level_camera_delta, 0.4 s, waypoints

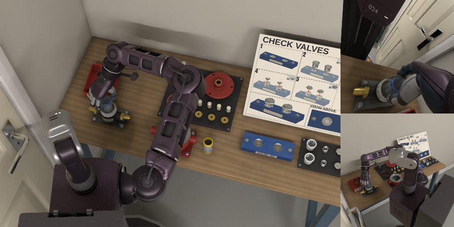R -274 1332 834, 0 100 0, -74 0 -67, 41, tips 12 13 105, 18 67 105, 3 67 106, -11 62 102, -23 65 92. Base. Camera 1425, -4 86 51, 100 4 0

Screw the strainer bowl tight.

R500500499500595500483t504538486i499476494m500485496r500497500l500496500 B500500500
